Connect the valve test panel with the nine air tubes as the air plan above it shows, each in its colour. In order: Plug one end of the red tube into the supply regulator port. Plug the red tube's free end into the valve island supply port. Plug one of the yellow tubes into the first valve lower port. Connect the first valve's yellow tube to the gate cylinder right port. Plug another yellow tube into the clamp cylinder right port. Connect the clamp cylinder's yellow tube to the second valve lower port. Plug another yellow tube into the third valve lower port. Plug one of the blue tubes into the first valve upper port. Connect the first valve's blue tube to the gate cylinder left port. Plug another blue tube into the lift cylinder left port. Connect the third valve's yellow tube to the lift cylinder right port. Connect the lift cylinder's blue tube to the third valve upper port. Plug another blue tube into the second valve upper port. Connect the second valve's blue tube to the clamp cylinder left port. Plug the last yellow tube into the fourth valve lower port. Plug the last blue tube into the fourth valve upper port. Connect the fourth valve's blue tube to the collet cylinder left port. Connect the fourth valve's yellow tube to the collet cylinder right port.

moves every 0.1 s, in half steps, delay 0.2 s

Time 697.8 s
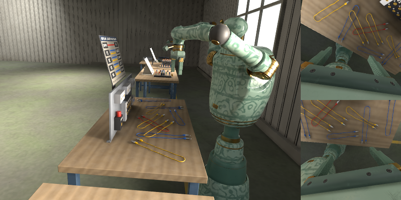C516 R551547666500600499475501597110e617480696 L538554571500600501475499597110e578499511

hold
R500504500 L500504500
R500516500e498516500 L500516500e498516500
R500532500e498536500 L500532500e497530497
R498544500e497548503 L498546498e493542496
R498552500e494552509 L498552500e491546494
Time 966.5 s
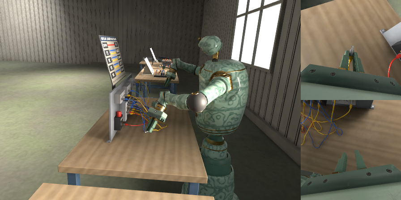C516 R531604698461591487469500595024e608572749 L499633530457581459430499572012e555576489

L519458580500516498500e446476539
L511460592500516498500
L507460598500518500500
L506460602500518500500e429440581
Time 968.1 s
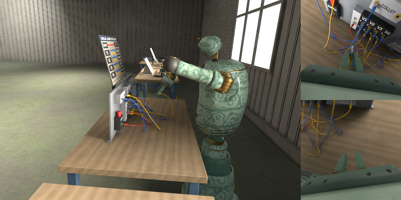C516 R532604698461591488469500595024e608572749 L513596612443581486477501597012e528540548

L465476566502518500500e496528536
L437488546502518502500e488550510
L412500526502518502500e483570492
L397506512502518502500
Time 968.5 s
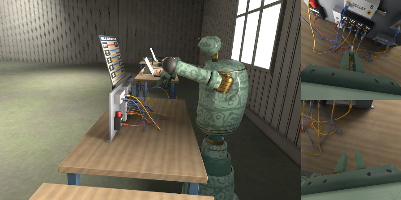C516 R532604698461591488469500595024e608572749 L508589629442581493490501600012e528542561

L394510506502516502500
L405512504502514502500
L420514501502512502500
L445512498
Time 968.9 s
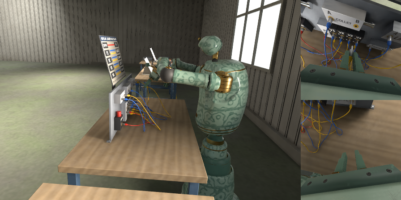C516 R531604698461591487469500595024e608572749 L489591632442582500501501600012e525556561

L468508497
L486504497
L497502497500500502500
hold
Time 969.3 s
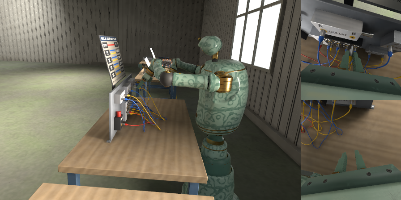C516 R531604698461591487469500595024e608572749 L477593633442581504507500600012e525562562

hold
hold
hold
hold
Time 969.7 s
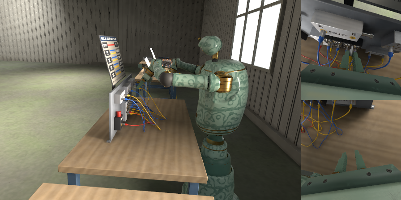C516 R531604698461591487469500595024e608572749 L476594633441581504507500600012e525562561

L491500496
L480500496500500498500
L476500497
L476500497
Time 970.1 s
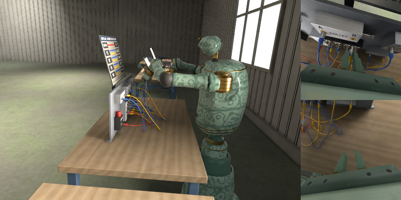C516 R532604698461591487469500595024e608572749 L475594632442581504507500600012e525562561

L478498499
L479498502
L481498502
L482500500
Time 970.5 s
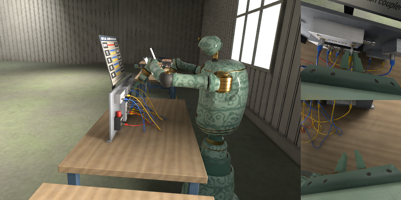C516 R531604698461591487469500595024e608572749 L470594632442582504507500600012e525563563

L480500500
L478500499
L478500499
hold
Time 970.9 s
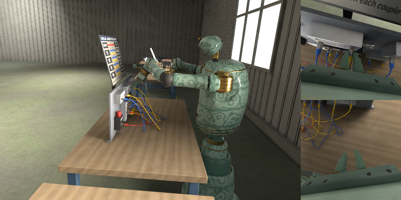C516 R532604698461591487469500595024e608572749 L467594632443582504507500600012e525563565

L496500499
L502500498
L504500499
hold
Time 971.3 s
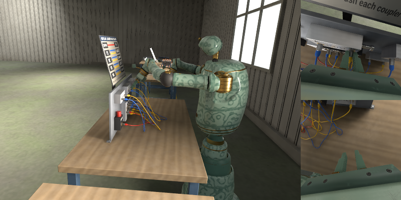C516 R532604698461591487469500595024e608572749 L466594633443582504507500600012e525563565

hold
L502500498500500500513
hold
hold
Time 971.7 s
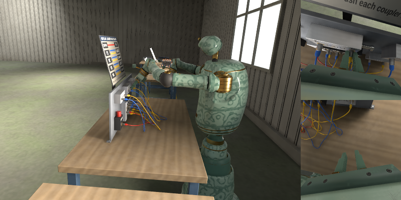C516 R531604698461591487469500595024e608572749 L466594633442581504507500600012e525563564

hold
L504496499
L511490498
L519480498
L529468496
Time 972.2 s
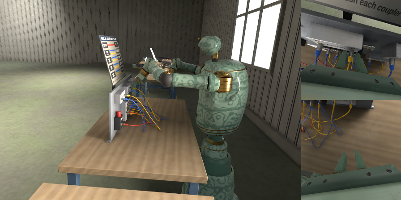C516 R531604698461591487469500595024e608572749 L467594632442581504507500600025e525563564

L538466486
L543474471498502498500
L542486450499506496500
L542500429499508494500
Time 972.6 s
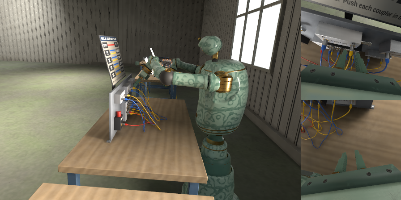C516 R531604698461591487469500595024e608572749 L473588631442581504507500600025e525560561

L543512415499508494500
L542516409499510494500
L543516407498510491500
L545518407498510491500e523518405
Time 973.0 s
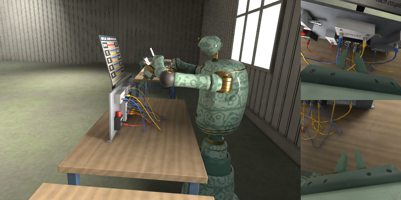C516 R531604698461591487469500595024e608572749 L482587617444583507513500599025e524560544

L544518409497510493500e529524404
L542516409497510493500
L543518407498510491500
L543516407498510491500
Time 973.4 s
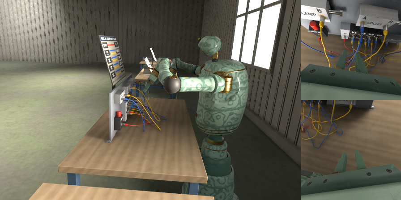C516 R531604698461591487469500595024e608572749 L491591597448585511521500598025e529564522

L543516407497510493500
L545516407497510493500
L545518407497510493500
L543518407497510493500
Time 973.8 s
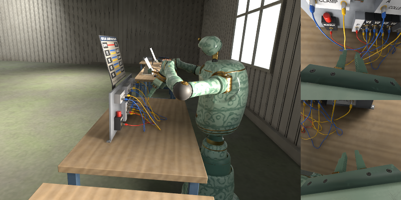C516 R531604698461591487469500595024e608572749 L500594577453587514528500596025e541567501

L543516407497512493500
L542516409497512493500
L542516411497510493500
L539514416497508495500
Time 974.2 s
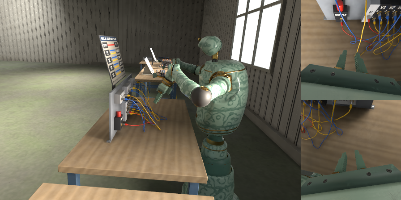C516 R531604698461591487469500595024e608572749 L510598556458589516536500593025e561568484

L533512432497508495500
L523508452
L512504472498502498500
hold
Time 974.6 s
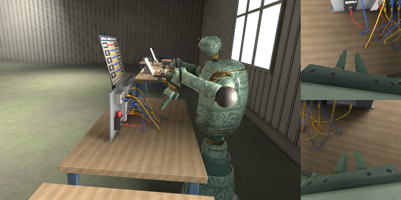C516 R532604698461591487469500595024e608572749 L518601539462591518543500590025e584564474

hold
L500500500500500500500
hold
hold
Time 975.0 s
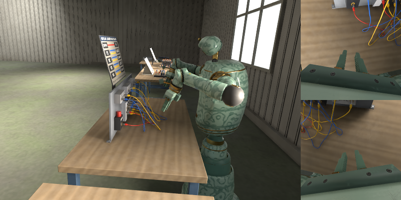C516 R532604698461591487469500595024e608572749 L520602535463591518544500590025e589563473

hold
hold
L500498500
hold
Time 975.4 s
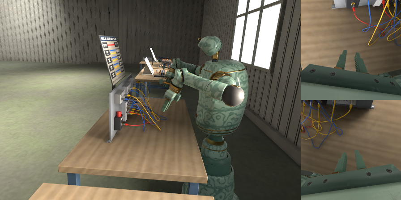C516 R532604698461591487469500595024e608572749 L520602535463591518544500590025e589563473

hold
hold
hold
hold
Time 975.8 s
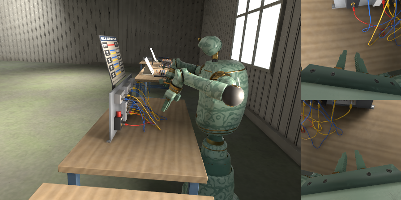C516 R532604698461591487469500595024e608572749 L520602535463591518544500590025e589563473

done
